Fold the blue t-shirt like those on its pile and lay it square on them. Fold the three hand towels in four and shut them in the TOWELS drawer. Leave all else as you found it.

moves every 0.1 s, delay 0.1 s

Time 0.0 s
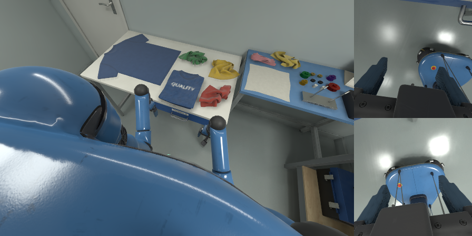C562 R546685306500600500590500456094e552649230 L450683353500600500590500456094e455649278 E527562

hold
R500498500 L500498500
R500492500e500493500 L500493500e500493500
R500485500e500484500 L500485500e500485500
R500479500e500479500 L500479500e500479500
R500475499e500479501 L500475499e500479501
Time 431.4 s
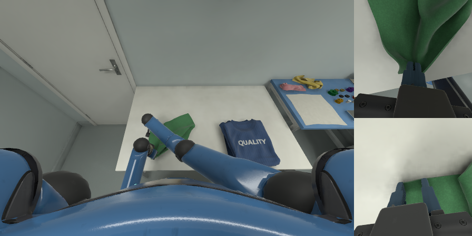C557 R452705361497593536600503502032e508627286 L458694298503600506591499459002e440649217 E500557

R501504500
R501504500500500500497
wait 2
R501504500499499500508
hold
R501504500500500500500
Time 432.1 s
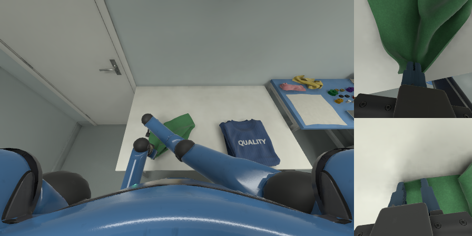C557 R452705361496593536600503503030e508627286 L458694298503600506591499459002e440649218 E500557

hold
R501503499500500500497
hold
hold
R501504499500500500497
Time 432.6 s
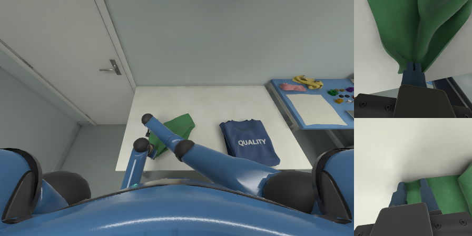C557 R452705361496593536600503503023e508627286 L458694298503600506591499459002e440649217 E500557

hold
R501504499499500500497
hold
R501504499500500500497
hold
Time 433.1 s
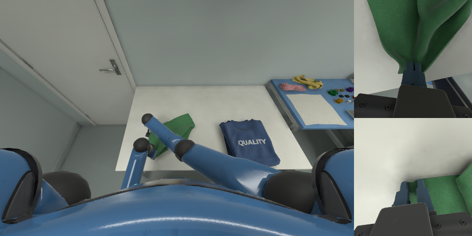C557 R452705361496593536600503503018e508627286 L458694298503600506591499459002e440649217 E500557

R501504499500500500497
hold
R501504499499500500497
hold
R501504499500500500497
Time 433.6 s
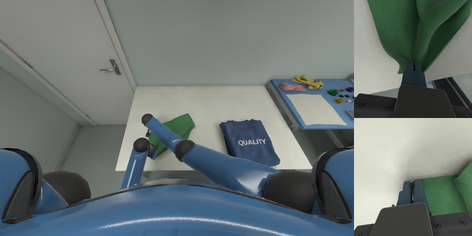C557 R452705361496593536600503503008e508627286 L458694298503600506591499459002e440649217 E500557

hold
hold
R501504500
hold
R501504499499500499496
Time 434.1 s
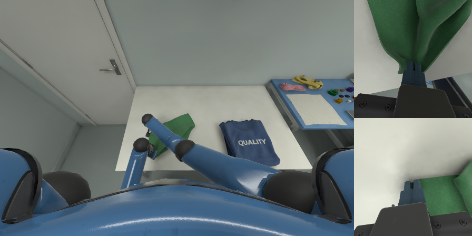C557 R452705361496593536600503503004e508627286 L458694298503600506591499459002e440649218 E500557

hold
hold
R501504500500500500508
hold
hold
hold
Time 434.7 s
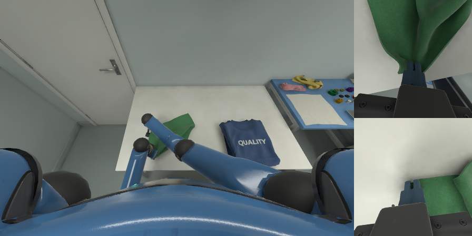C557 R452705361497593536600503502003e508627286 L458694298503600506591499459002e440649218 E500557

hold
R501504499500499500508
hold
hold
R501505500499500500492
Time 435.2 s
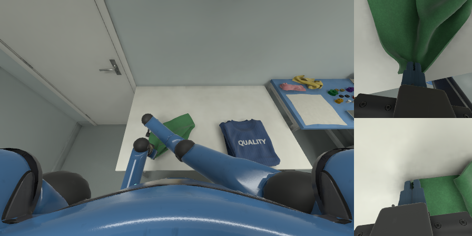C557 R452705361496593536600503503004e508627286 L458694298503600506591499459002e440649217 E500557

hold
hold
hold
hold
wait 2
R503500500501501500500 L498497502501500500500
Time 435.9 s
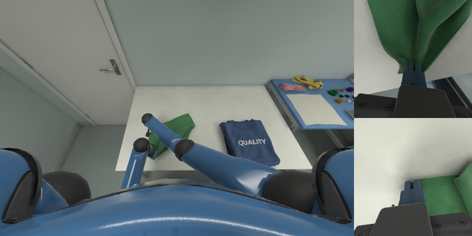C557 R452705361496593536600503503003e508626287 L458694298503600506591499459002e440649218 E500557

R505496500501502500500 L497494504502499500500
R505493501 L497492504502498501500
R505490502501502500500 L497492504503498501500
R505489501 L496492504503499500500
R505489501501502500500 L496492503503499500500
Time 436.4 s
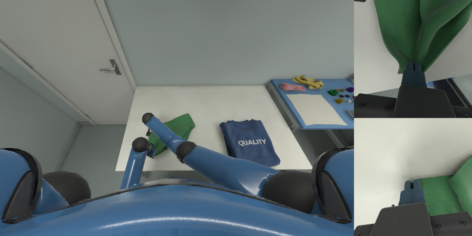C557 R454702361497593537600503500003e510629284 L457691299502600509592502461002e440649217 E500557

R505488502501503500500 L496491504503498501500
R506488502501503500500 L497491505503498501500
R507488502501502500500 L497491506504499501500
R507487502501503500500 L498491507504499501500
R507486503501503501500 L499491507504501501500
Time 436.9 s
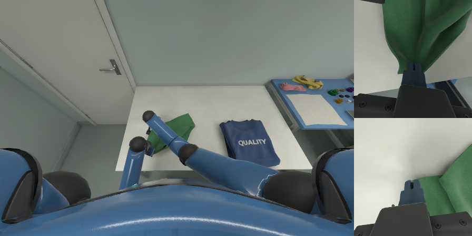C557 R457696362499592538600503496003e513632282 L455687302501599515593505463002e441649217 E500557

R508486503501503501500 L499490508504503501500
R509487503501504500500 L499489509504504501500
R509486503502504500500 L499489510504504501500
R510486504502505501500 L500489512504504501500
R512486504502506502500 L500488513504505501500
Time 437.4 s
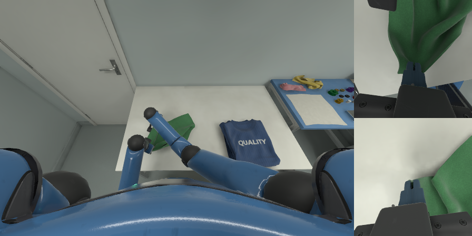C557 R462688364500591541599504490003e516634281 L454681307501597523591509459002e441649219 E500557

R513486505502507503500 L500487515505505501500
R514487506503507503500 L500487516505505501500
R515487507503508504500 L500487517505506502500
R516487507503508504500 L500486519506506502500
R517487508503509504500 L500486521506506502500
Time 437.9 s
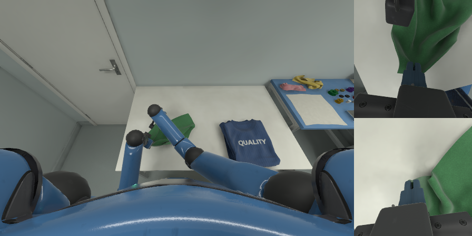C557 R469680367500589545597511478003e520637280 L454674315501595531586515451002e443651225 E500557

R519487509503509504500 L501485522506507502500
R520487510504509504500 L501485523507508501500
R521487510504510504500 L502484524507507501500
R522486511504511504500 L502484525507507502500
R523486511504510505500 L502483525507508502500
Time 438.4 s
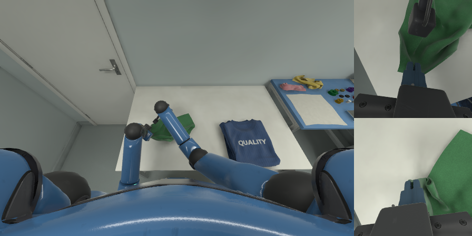C557 R479673372501586550591520463003e525639279 L455666327504591542579523443002e444652234 E500557

R523486511504510505500 L502482524507508502500
R523486511504511505500 L502481524507508503500
R524484512504512505500 L503481524507508505500
R524483511504511505500 L504481524507508505500
R524482510505511505500 L505481525507508505500
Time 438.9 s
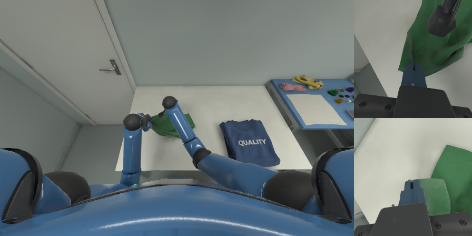C557 R492665378504583556579531448003e529640280 L456656341505585552568535435002e446652245 E500557

R523481510505511506500 L506481525507508506500
R523480509505510507500 L507481524507507506500
R523479508506509507500 L508481524506507505500
R523479507506509507500 L509481524506508505500
R523478508505509507500 L509481525507508506500
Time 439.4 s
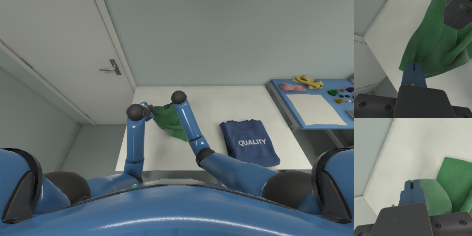C557 R505655384506578563564545438003e534641281 L459646355505579562554550432002e447650257 E500557

R522478507505509507500 L509481524507508506500
R522477507506509507500 L509480523507508505500
R521477507506509506500 L509480523507508505500
R520477507506509506500 L510480523506507505500
R519477507506509507500 L509480522506507505500
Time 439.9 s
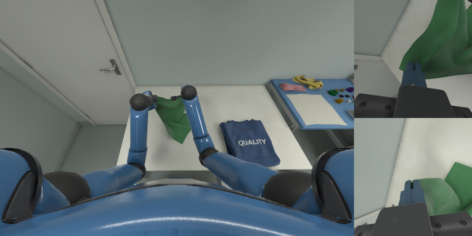C557 R517642388507572569547559434003e537641283 L464636368508571570537563432002e450647269 E500557

R518477507505508507500 L509480521506507505500
R517478507505508506500 L508480520506507505500
R515477507505508506500 L507480520506506505500
R513478507505507506500 L507480519506505504500
R512478507505506505500 L506480518505503503500
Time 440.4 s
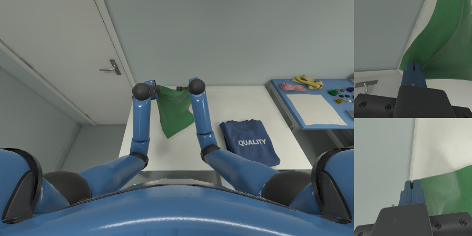C557 R527630392510566575528570435003e539639286 L468625380510564576522573435002e452643279 E500557

R511478508505505504500 L506481517505502503500
R510478508505504504500 L506481516505502503500
R509479508505503504500 L505481515504503503500
R508479508505503504500 L505481514504503503500
R507480507505502503500 L504482514504502503500
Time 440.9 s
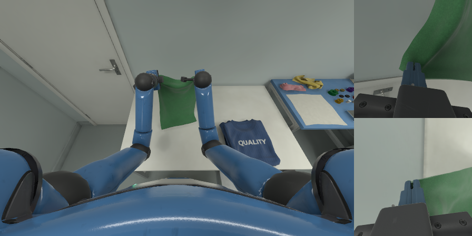C557 R532618396511560579517577439003e540636291 L472614390511558580514579441002e454638288 E500557

R507481507504502503500 L504483513504501502500
R506482507504502503500 L505484512503502502500
R505483507504502502500 L505484511503502502500
R505483506504502502500 L504486510503502502500
R505484506503502503500 L503486509503502502500
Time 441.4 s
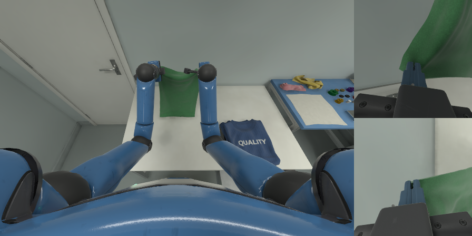C557 R536608401511554583511583445003e541633296 L474606397511554583509583445002e456633295 E500557

R504485506503502502500 L503487509503501502500
R503485505503502502500 L503487508503501502500
R503487504503501502500 L503488507
R503488504503501502500 L503489507502501501500
R503488505503501502500 L502490507502501502500
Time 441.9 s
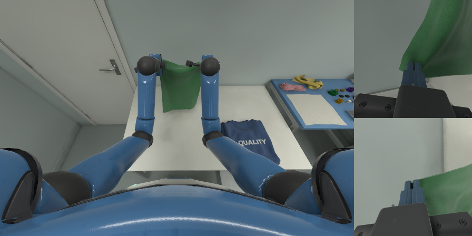C557 R538601404512551585506586449003e541630300 L476599402512551585505586449002e458629300 E500557

R503488504502501502500 L502490506502501502500
R502489504502501501500 L502490506502501501500
R502489504502502501500 L502492505502501501500
R502490503502502502500 L502491505502501501500
R501491503502501502500 L502491505502501501500
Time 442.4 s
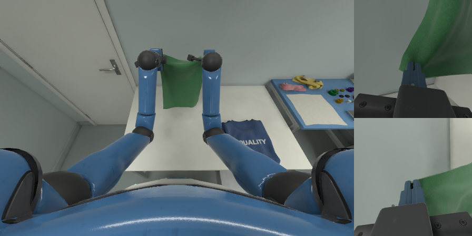C557 R539595406513548587502588452003e541627303 L477594406512548587502587451002e459626303 E500557

R501494502
R501497500501500500500
hold
hold
hold
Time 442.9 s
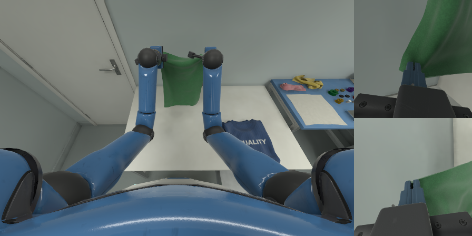C557 R540592407513546588501588453003e542626304 L478592407512547587501588453002e459624304 E500557

hold
R500500500
hold
hold
hold
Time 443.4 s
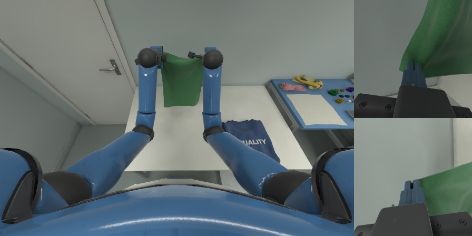C557 R540592407513546588501588453003e542626304 L478592407512547587501588453002e459624304 E500557

hold
L500499500
hold
hold
hold
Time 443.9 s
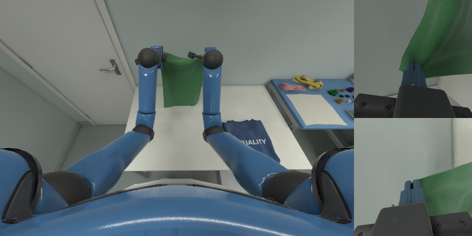C557 R540592407513546588501588453003e542626304 L478592407512547587501588453002e459624304 E500557

hold
hold
hold
hold
hold
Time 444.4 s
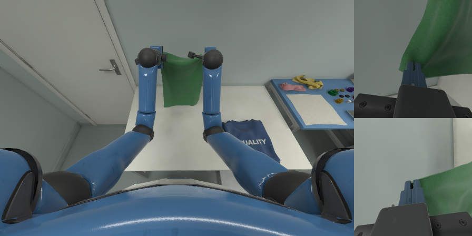C557 R540592407513546588501588453003e542626304 L478592407512547587501588453002e459624304 E500557

hold
hold
hold
R500500499 L500500499
R500503498 L499503498
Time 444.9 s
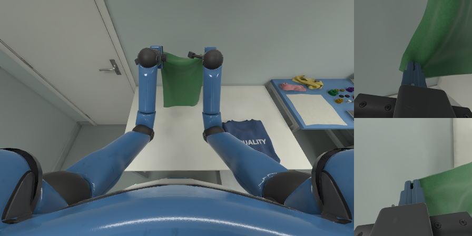C557 R540592407513546588501588453003e542626304 L478592407512547587501588453002e459624304 E500557

R500507498499500501500 L499507497499500500500
R500508497 L499509496
R500509497498500500500 L499509496498500500500
R500510496 L498509496
R499510496498501500500 L498509495498500500500
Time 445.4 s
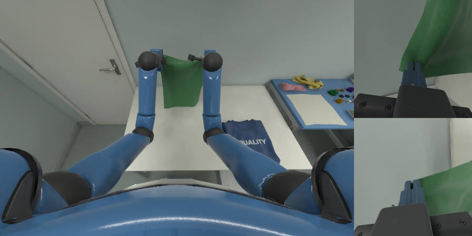C557 R540596406512548587501587451003e542627303 L477595406513548587501587451002e458626302 E500557

R499510495498501500500 L499510494
R500510494498500501500 L499511494498500500500
R500511493498500501500 L499511493498500500500
R500511492498500500500 L499511491498500501500
R499512491498500500500 L499512490498500501500
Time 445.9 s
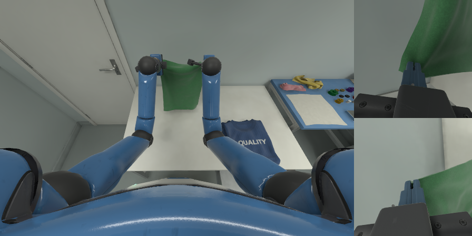C557 R540602404512552585501585448003e542630300 L476601403513552585501585448002e458629299 E500557

R499513490498500501500 L499512489498500500500
R500513487498500501500 L500513487498500500500
R500512484498500500500 L500513484498500500500
R500513482498500500500 L500514481498500500500
R500514479497501500500 L500514479498500500500
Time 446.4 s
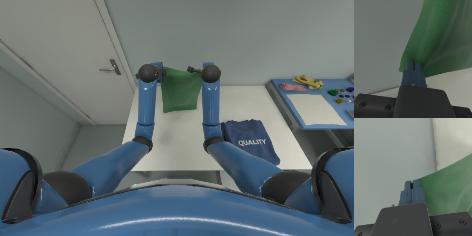C557 R540609397512554583501584445003e543635294 L476609396512555583501583445002e457634293 E500557

R500515476497501500500 L500515477498500500500
R500515475497500500500 L501516476497500500500
R501516473497500500500 L501516474497500500500
R501517472497500500500 L501516472497500501500
R501518472497500501500 L500517472497500501500
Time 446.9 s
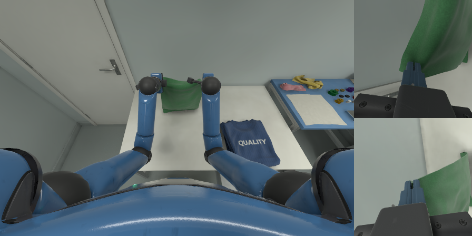C557 R540617384512558580501581441003e544641283 L476617383512558580502581441002e456641283 E500557

R501518472496501501500 L500518472496500500500
R500518472495501500500 L501519472495501500500
R500519473494500500500 L501520472494501500500
R500520472493500500500 L500520472494500500500
R500520472493500500500 L500520472494500500500
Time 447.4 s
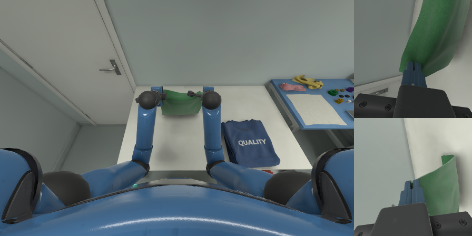C557 R540628369512564576501576435003e546647270 L477627368513564576501576435002e454647270 E500557

R501520471494500500500 L500521471493500500500
R501520471494500500500 L500521471493500500500
R500520471493500500500 L500520471493500500500
R499520471493500500500 L500520471493500500500
R500520471493500500500 L501520471493500500500
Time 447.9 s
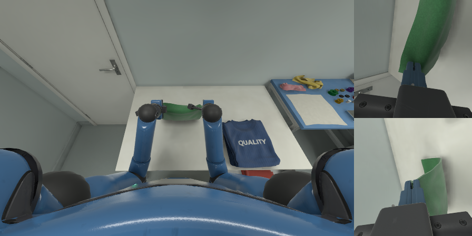C557 R540639353512572568501568427003e549651257 L477639352513573568501568427002e451650257 E500557

R501520472493500500500 L501519471493500500500
R500519472493500500500 L500519472493500500500
R500519472493500500500 L500519472493500500500
R500518473493500500500 L500518473493500500500
R500518473492500500500 L500518473493500500500
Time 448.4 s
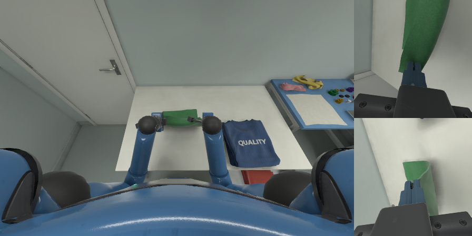C557 R541650338513580559501559419003e552652243 L477649336513580558502558419002e447652244 E500557

R500517474492500500500 L500517474493500500500
R500516475492500500500 L500516475492500500500
R501515476493501500500 L500515476492501500500
R501515477493501500500 L501515477493501500500
R500514478493500500500 L501514478494500500500
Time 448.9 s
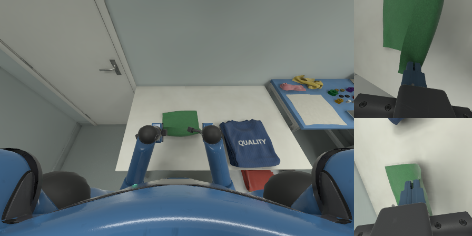C557 R541659323513587547501548412003e556652233 L477659322513587547501547412002e442652235 E500557

R500513479493500500500 L500513479494500500500
R500512481494500500500 L500512480494500500500
R500512482494500500500 L500512482494500500500
R500511483494500500500 L500511483495500500500
R500510484495500500500 L500510484495500500500
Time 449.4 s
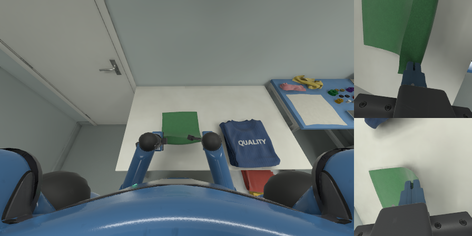C557 R541666312513592537501537407003e559650226 L478666311513592537501537407002e438651227 E500557

R500509485495500500500 L500509485495500500500
R500509486495500500500 L500509486495500500500
R500508487495500500500 L500508487495500500500
R500507488495500500500 L500507488495500500500
R500507489496500500500 L500506489496500500500
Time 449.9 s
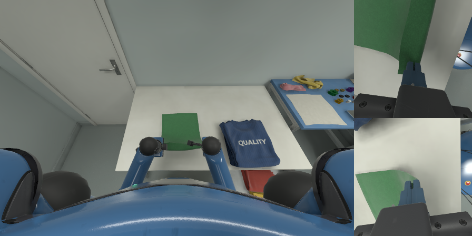C557 R541671304514595529501529404003e562649221 L478671303513595529501529404002e435650223 E500557

R500506490496500500500 L500506490497500500500
R500506491497500500500 L500506491497500500500
R500505491497500500500 L500505491497500500500
R500505491497500500500 L500505492497500500500
R500504492497500500500 L500505493497500499500
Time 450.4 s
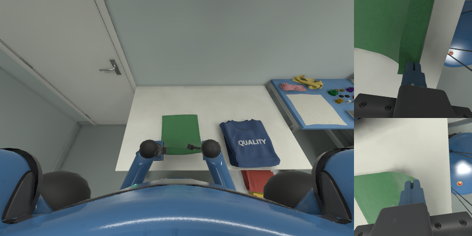C557 R541675299514596523501523403003e564648218 L478674298513596523502523403002e434649220 E500557

R500504493497500500500 L500504493497500499500
R500504494497500500500 L500504493498500500500
R500503496
hold
hold
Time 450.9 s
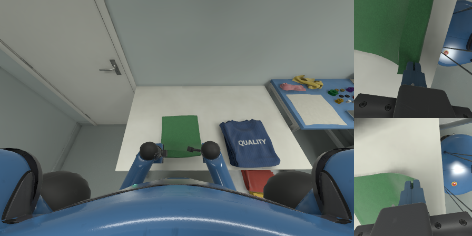C557 R541677296514597519501519402003e564648216 L478677294514597519502519402002e432648219 E500557

hold
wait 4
B496500500
B484500501
B468500501
B456500502
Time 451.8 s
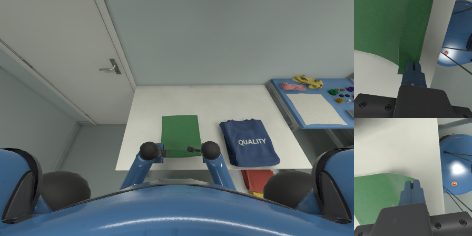C557 R541677295514597518501518402003e564648214 L478677293514597519502519402002e432648217 E500557

L500497493 B450499502
B450499502
B459500501
B474500501
B490500501
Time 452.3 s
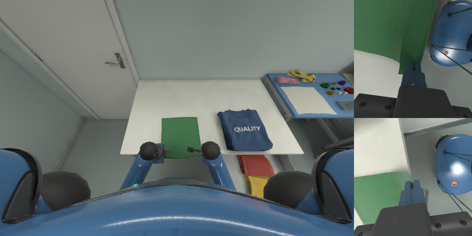C557 R541677297514597520501520402003e564648219 L478676296514597520502520402002e432649222 E500557

R500502507 L500502507498500500500
hold
hold
hold
L500499496
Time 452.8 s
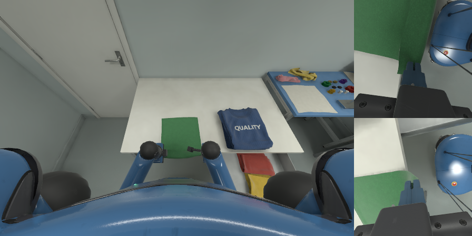C557 R541677295514597519501519402003e564648215 L478677294514597518502518402002e433649218 E500557

hold
hold
hold
hold
hold
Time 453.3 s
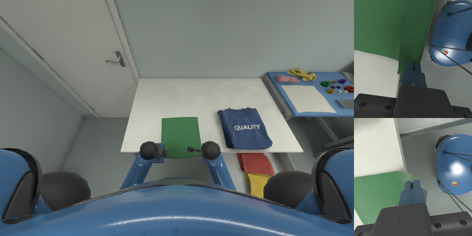C557 R541677295514597519501519402003e564648216 L478677294514597519502519402002e433649219 E500557

hold
R500498501 L500498501501500500500
R500496505501500500500 L500496504
R500495507 L500496507501500500500
R500495507501500500500 L499496507501500500500
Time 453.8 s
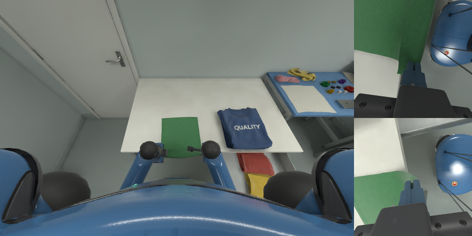C557 R541676297514597520501520402003e564648217 L478676296514597520502520402002e433649220 E500557

R500495507502500500500 L499495507502500500500
R500495507502500500500 L500494507502500500500
R501494508502500500500 L500494508502500500500
R501494509502500500500 L499494509502500500500
R500494511503500500500 L499494511502500500500
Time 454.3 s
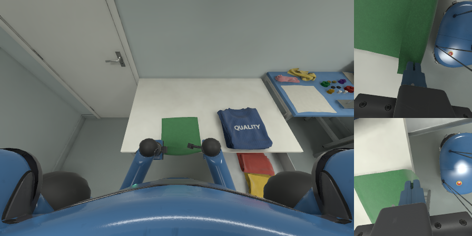C557 R541673301513596523501523403003e562649220 L478673300514596523501523403002e435650222 E500557

R500493513503500500500 L500494513503500500500
R500493515503500500500 L500494514503500501500
R500494516503501500500 L499494516503500501500
R500496518503501500500 L499495518503500500500
R500496521503500500500 L499497520503500500500
